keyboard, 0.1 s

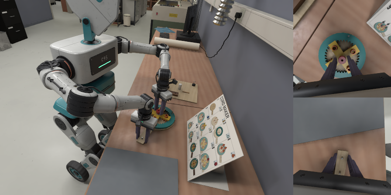R 31 714 595, 0 100 0, -89 0 46, 42. L 129 668 784, 0 100 0, 61 0 -80, 42. Base. Camera 730, 5 59 81, 100 -8 0

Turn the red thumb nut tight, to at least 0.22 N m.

R> x10 L> q12
